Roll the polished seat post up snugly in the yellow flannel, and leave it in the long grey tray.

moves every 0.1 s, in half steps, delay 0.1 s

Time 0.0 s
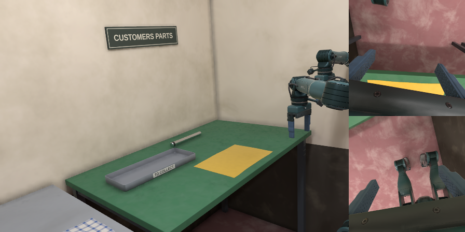C513 R681579605501600500579499561110e742534648 L627600550500600501420501440110e626546474

hold
B502501503
B506503509
B513505518
B520508528
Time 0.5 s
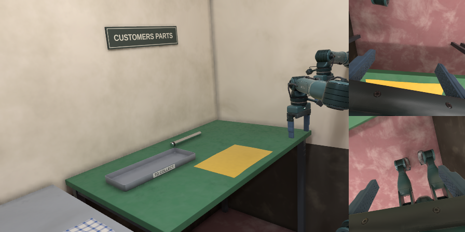C513 R677578605500600500578500563110e736534649 L625600548500600501422501438110e625546473

B526510537
B531513545
B536516553
B540518559
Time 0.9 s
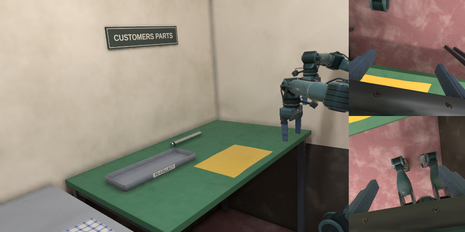C513 R656579602500600500568500573110e709534654 L612600539500600501431501428110e623546464

B544520565
B548521570
B550523573
B551524576
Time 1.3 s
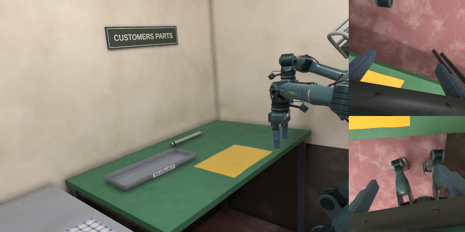C513 R629579595501600500554499584110e677534656 L597600524500600501446501416110e621546454

B553525578
B554525579
B553525578
B551524577
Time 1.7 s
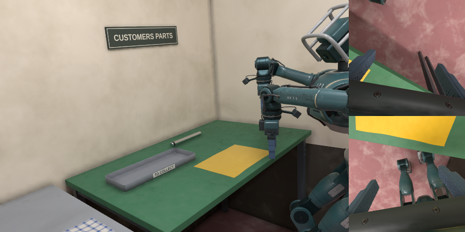C513 R591579574501600500529499596110e616534644 L580600498500600501470501405110e623546435

B550523574
B548522570
B544520566
B540518560
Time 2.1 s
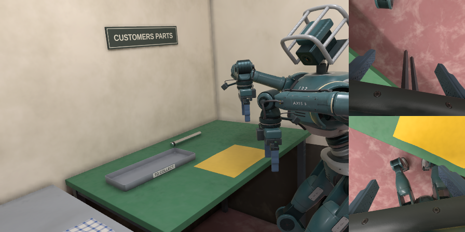C513 R567579550501600501507499600110e575534624 L572600473499600501492501400110e628546422

B536516553
B532513546
B526510538
B520508529
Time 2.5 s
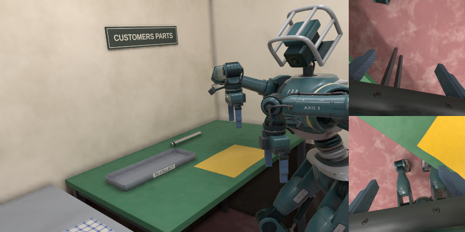C513 R553579532501600501493499600110e551534606 L570600457499600501507501400110e633546414

B514506520
B508503511
hold
hold
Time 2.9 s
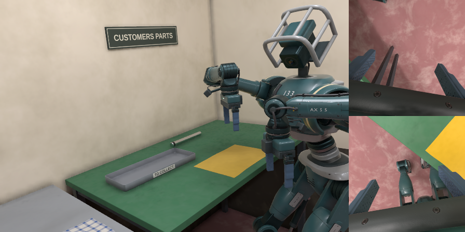C513 R550579526500600501489499599110e545534600 L570600452499600501511501401110e634546412

hold
hold
hold
hold
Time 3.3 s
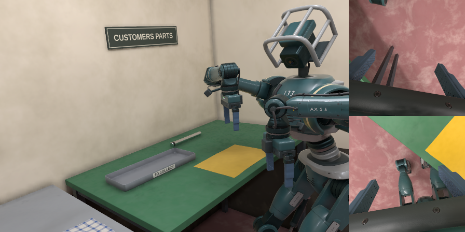C513 R551579527500600501489499599110e545534601 L570600452499600501511501401110e634546412

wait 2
L500502500500504500500
L501506498502508501500e507510497
L504510498503512500500e504516498
L504514501504516501500e507518497
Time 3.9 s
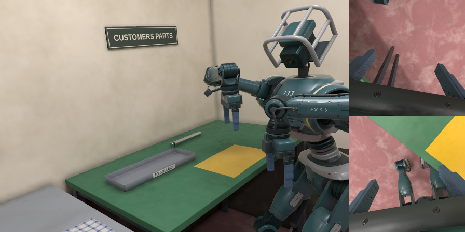C513 R550579527500600501489499599110e545534601 L570601452499600501506501400110e635548412

L503518502504522501500e508522496
L502518504504528501500e503528495
L503522507506532502500e502532497
L501524513506536502500e502536494
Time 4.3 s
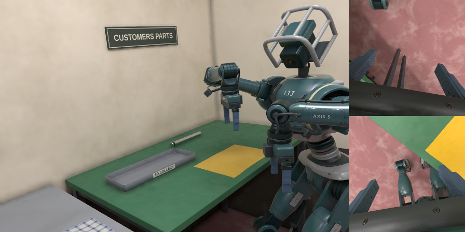C513 R550579527500600501489499599110e545534601 L571605453499600505488505401110e636554411

L498526516506540502500e493534495
L498528520508544503500e488534496
L494528525507550505500e486540500
Re500500500 L493526531505554506500e477538498
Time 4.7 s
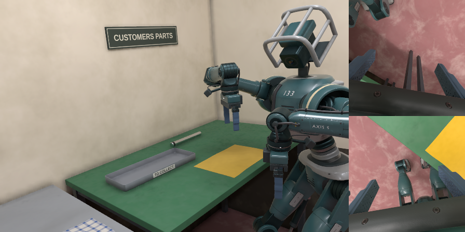C513 R550579527500600501489499599110e545534601 L570611457499599511456509411110e633562410

L491526533504556505500e470532498
L489522536503562507500e466530500
L491520537501560506500e459522503
L492518536498560506500e459514503
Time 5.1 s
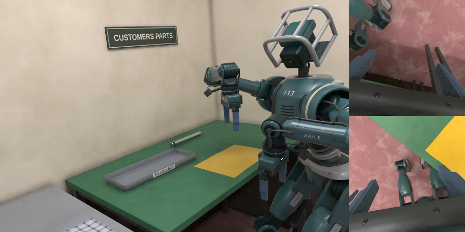C513 R550579527500600501489499599110e545534601 L568616464500599513421508439110e626568410

L491516533497560508500e461506504
L492514529497558505500e459504506
L493510524495554504500e458498507
L492508521492550504500e463496504
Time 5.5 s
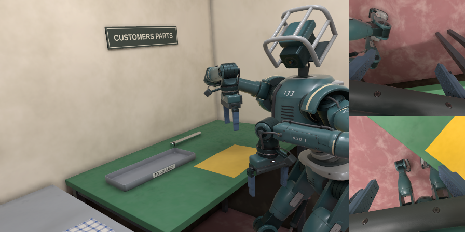C513 R550578527500600501489499599110e545534601 L567619471501599510402503480110e617569412

L493508517492544504500e468494504
L495506511493540503500e471488506
L497504508493534503500e475488507
L497502505493528503500e483492503
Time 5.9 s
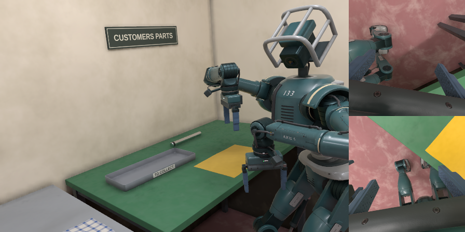C513 R550579527500600501489499599110e545535601 L565621474501600504401500513110e610567413

L498502503494520501500
L499502502497514500500
hold
L500500500
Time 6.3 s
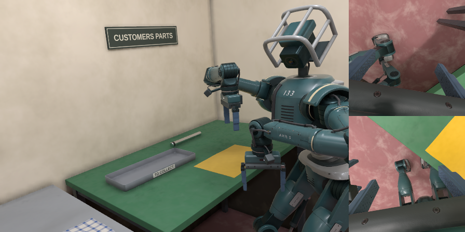C513 R550579527500600501489499599110e545534601 L565621475500600500404500527110e608567413

hold
hold
R497504515500506500460
R490506535500514500460
R485512560500524500460
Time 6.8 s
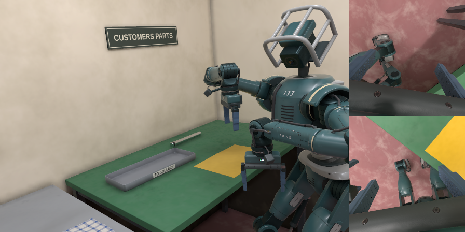C513 R550579528500600501491499600108e545535602 L565621475500600500404500527110e608567413

R480518581500534500500
R476520593500540500500
R475520598500542500500
R476520600500542500500e529514598
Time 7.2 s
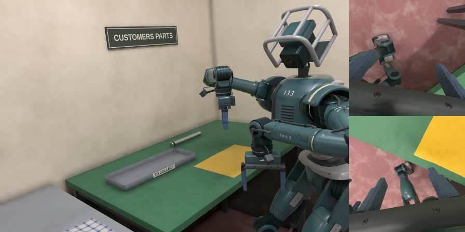C513 R546582545500600500515500599072e546537619 L565621475500600500404500527110e608567413

R475520602500542500500e536512594 Le497492500
R474518599500542500500
R476520600501542498500
R476520600503540500500
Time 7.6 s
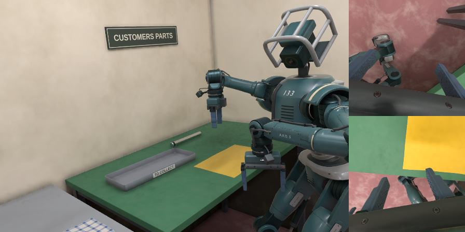C513 R540587567500600499546501589068e553541641 L565621475500600500404500527110e608566413

R473520601502540501500
R475520602500542500500
R476520600500542500500e561520563
R474522599502542501500
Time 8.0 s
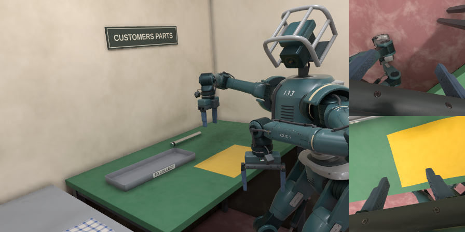C513 R534592592500600499575500567068e569549661 L565621475500600500404500527110e608566413

R474522599502542501500
R476524600502542501500
R474526599500540503500
R474530599501540506500
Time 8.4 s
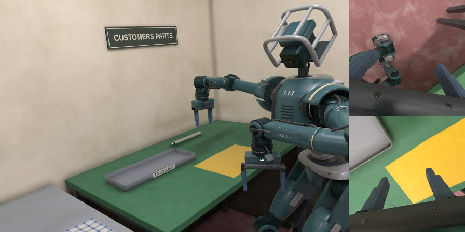C513 R529597612500600500590500543068e578553668 L565621475500600500404500527110e608566413

R474530599503540507500
R475530598503540507500
R475532598503542507500
R474532599503542507500
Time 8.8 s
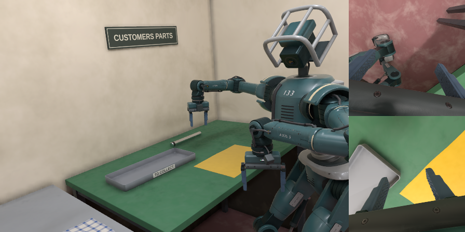C513 R523604636495600502599505509068e590559674 L565621475500600500404500527110e608566413

R474530599500540507500
R475530598501540506500
R475530598503540507500
R475532598503540507500
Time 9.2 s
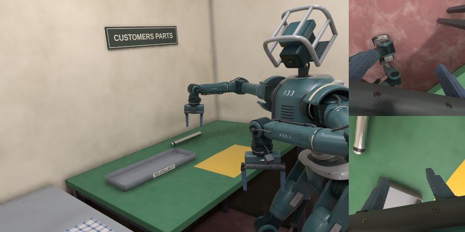C513 R517611658492600504597509477068e594561676 L565621475500600500404500527110e608566413

R474532599503540507500
R473530598501540508500
R474530596501540508500e482496495 Le498500499
R477534589503536507500
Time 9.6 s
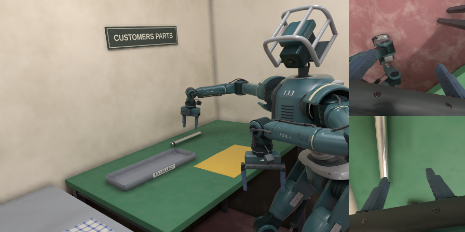C513 R512619681489599508585514449068e592561675 L565621475500600500404500527110e608566413

R479536578501530506500
R483546559500520503500
R487548540500510503500
R491538523502504501500
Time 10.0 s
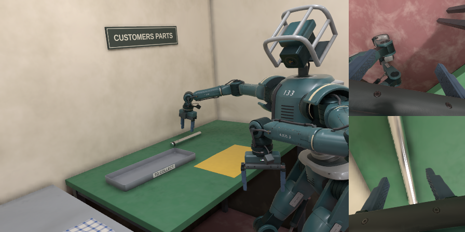C513 R508628697488599511572516433068e586563673 L565621475500600500404500527110e608566413

R495524511502502501500
R496512502
hold
R500500500
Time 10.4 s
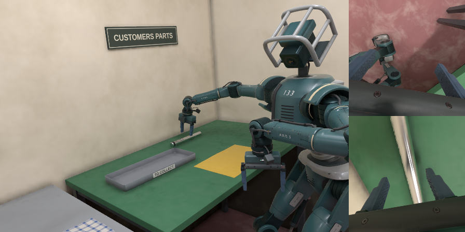C513 R507632699488598512571517432068e584564672 L565621475500600500404500527110e608566413

hold
R500500500500500500485
R500504497
R498510496
R498512496
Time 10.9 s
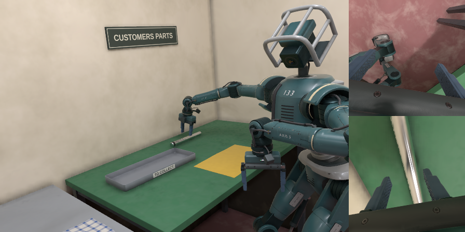C513 R507633699488598512571517432053e584564672 L565621475500600500404500527110e608566413

R497512498
R497510498
R498510496
R498510496
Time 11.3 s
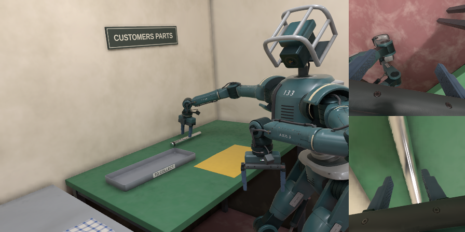C513 R506635698488598512571517432053e583564671 L565621475500600500404500527110e608566413

R498510496
R498510499
R498512499
R498512499
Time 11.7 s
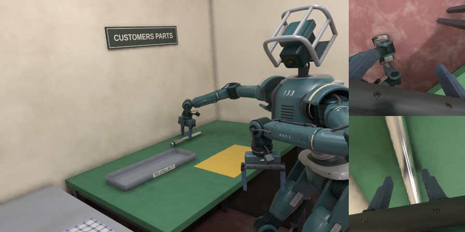C513 R506638698488599512571517432053e582565671 L565621475500600500404500527110e608566413

R498510499
R498510499
R500510500
R500512500
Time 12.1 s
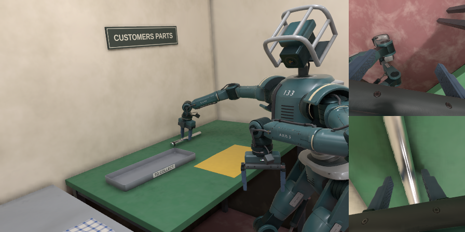C513 R505640697488599512571517432053e582566671 L565621475500600500404500527110e608566413

R500512500
R500510500
R501510498
R500500500
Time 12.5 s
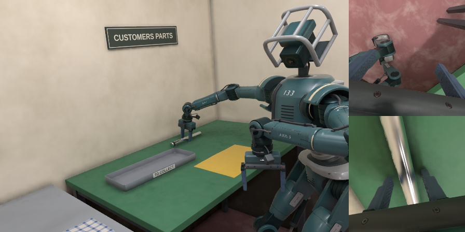C513 R506642697488598512571517432052e581567670 L565621475500600500404500527110e608566413

hold
hold
hold
hold
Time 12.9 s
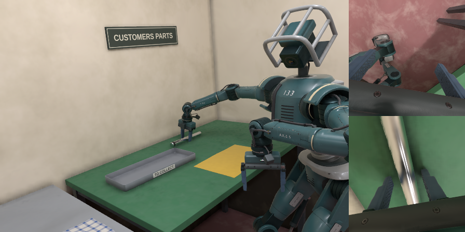C513 R505642697488599512571517432053e581567670 L565621475500600500404500527110e608566413

hold
R501502498500500500488
R501504498500500500460
R501504498500500500460
R500502500500500500460
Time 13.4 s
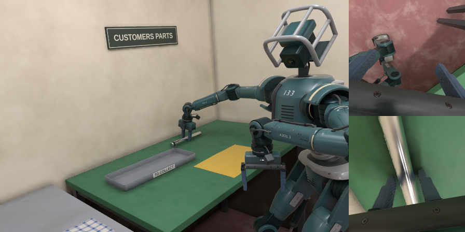C513 R506642697488599512571517432038e582567670 L565621475500600500404500527110e608566413

R500500500500500500467
R500500500
hold
R500498500 L500500500500500500460
R501486496 L500500500500500500460
R501466491 L500500500500500500460
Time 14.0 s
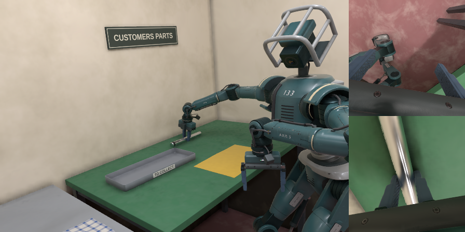C513 R506642697488599512571517432027e582566671 L565621475500600500404500527104e608566413

R505442482 L500500500500500500460
R508426471500498500500 L500500500500500500460
R509430453498492499500 L501500498500500500460
R514444434496488495500 L501500498500500500460
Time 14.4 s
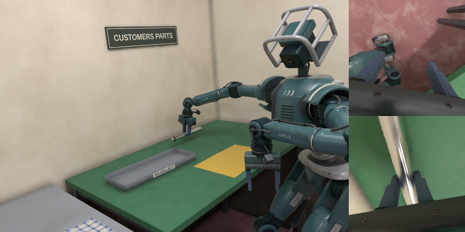C513 R507629692488599512572517433027e588563673 L565621475500600500404500527068e608566413

R520462416495484494500 L500500500500500500467
R521478405495480494500
R523484398496476492500
R524484397494476491500
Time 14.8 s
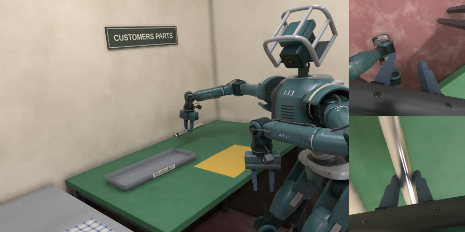C513 R511623676490599508580513441027e591562675 L565621475500600500404500527036e608566413

R524484397494478491500
R522484396493478493500
R524486397493476493500e483490493 Le501500498
R524488397496476492500
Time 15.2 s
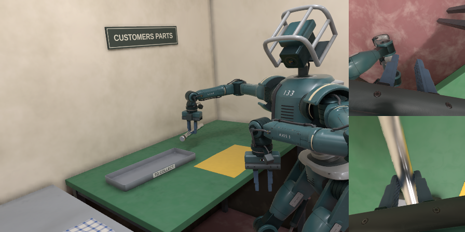C513 R517619650496600503591505458027e589561674 L565621475500600500404500527030e608566413

R524490397496476495500
R524496397498478496500 L502500501500500500495
R523502398498478496500
R523506398498476499500
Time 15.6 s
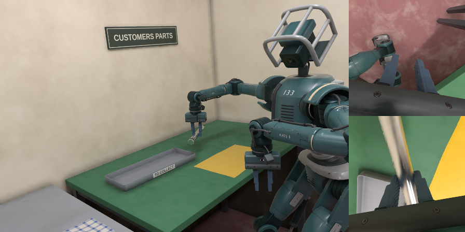C513 R522617628499600501597501475027e582560671 L565621475500600500404500527025e608566413

R523506398498476499500e454492472
R523506398498478499500
R521506397499478502500
R521506400499478502500
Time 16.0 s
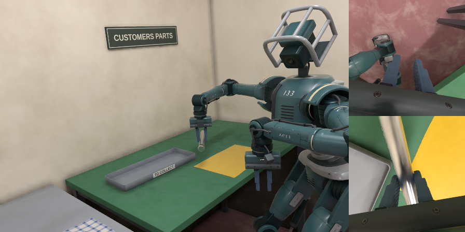C513 R527619605500600500600500492027e571559664 L565621475500600500404500527025e608566413

R521506405500478500500 L501500498
R519506413498480499500
R516502435498486499500
R510500458500490500500e475492473
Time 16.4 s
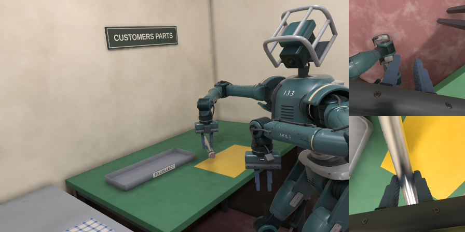C513 R532621585500600500600500508027e560559654 L565621475500600500404500527025e608566413

R505500479
hold
hold
hold
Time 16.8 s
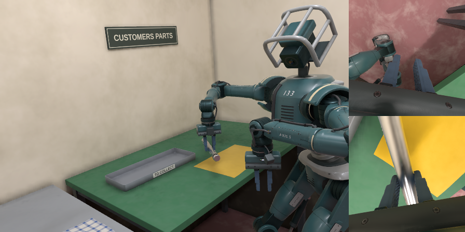C513 R533621581500600500599500511027e558558651 L565621475500600500404500527025e608566413

hold
hold
B500501494
B499502485
B498503474
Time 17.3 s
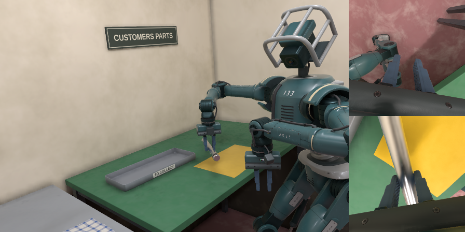C513 R533621582500600500599500510027e559558652 L565621475500600500404500528025e607566413

B497504464
B496505454
B496506446
B496507439
